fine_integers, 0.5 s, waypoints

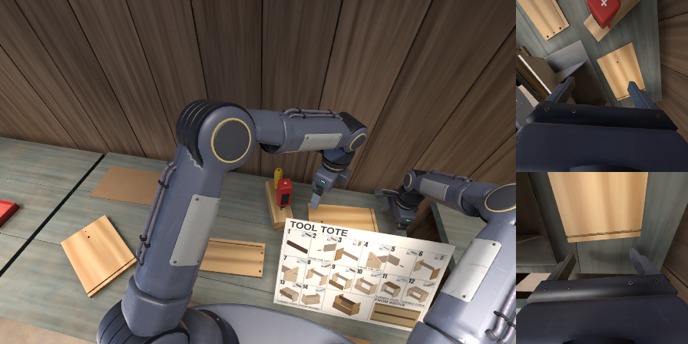R 566 -350 69, -1 1 -100, 100 9 -1, 102. L 493 -85 270, -1 1 -100, 90 -44 -1, 100. Base. Head 12 49. Camera 51 14 840, 64 14 -76, 21 -98 0
56595,-35017,6883,-21081,-23082,1,10200,49250,-8543,26992,-26533,-16612,-7,10000,0,0,0,2077,8583

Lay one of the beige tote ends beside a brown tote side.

56762,-35266,5312,-21169,-23150,-1,10200,52100,-10438,16428,-24036,-20222,1,10000,-1,0,2,2077,8583
